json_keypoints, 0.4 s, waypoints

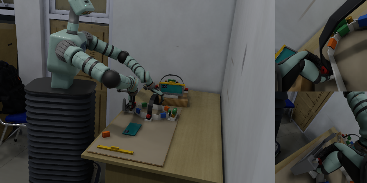R 422 -33 52, 0 0 -100, 16 99 0, 19, tips 13 20 105, 18 52 105, 3 52 105. L 598 65 41, 0 0 -100, -100 -5 0, 22, tips 12 -20 105, 18 -56 105, 3 -52 105. Base. Camera 430 -1714 685, 2 95 -30, 100 0 6
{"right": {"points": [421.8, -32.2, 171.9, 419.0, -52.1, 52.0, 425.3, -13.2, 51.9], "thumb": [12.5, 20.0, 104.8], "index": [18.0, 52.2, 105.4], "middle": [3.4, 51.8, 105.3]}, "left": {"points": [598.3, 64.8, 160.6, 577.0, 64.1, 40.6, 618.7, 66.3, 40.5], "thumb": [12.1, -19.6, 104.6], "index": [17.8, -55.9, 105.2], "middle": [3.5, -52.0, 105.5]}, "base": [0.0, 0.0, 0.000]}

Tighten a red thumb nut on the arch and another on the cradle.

{"right": {"points": [421.0, -32.6, 171.6, 418.3, -42.9, 51.7, 425.5, -23.4, 51.6], "thumb": [15.5, 52.5, 92.5], "index": [16.8, 34.9, 98.0], "middle": [4.1, 41.3, 100.6]}, "left": {"points": [596.8, 65.8, 160.5, 586.3, 67.8, 40.5, 608.0, 64.0, 40.5], "thumb": [13.8, -39.1, 99.2], "index": [16.8, -44.0, 101.7], "middle": [3.5, -48.0, 103.3]}, "base": [0.0, 0.4, 0.000]}
